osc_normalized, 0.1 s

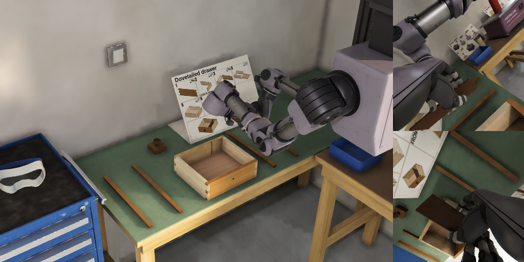R 617 -7 169, 7 93 -37, 2 -37 -93, 54, tips 15 14 124, 24 82 125, 5 83 125, -14 83 122, -35 80 109. L 546 6 183, 0 -36 -93, 16 92 -35, 26, tips 15 -26 124, 22 -67 125, 5 -67 125, -13 -67 122, -32 -67 110. Base. Camera -737 1127 1281, 69 -46 -55, -55 -83 1

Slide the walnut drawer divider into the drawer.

[0.000, 0.000, 0.000, 0.000, 0.000, 0.000, 0.19, 0.000, 0.000, 0.000, 0.000, 0.000, 0.000, 0.000, 0.000, 0.000, 0.000, 0.000, 0.000, 0.000, 0.000, 0.000, -0.001, -0.002, -0.007, 0.000, 0.000, 0.000, 0.61, 0.000, 0.000, 0.000, 0.000, 0.000, 0.000, 0.000, 0.011, 0.000, 0.001, 0.007, 0.000, 0.002, 0.018, 0.000, 0.000, 0.000, 0.000]
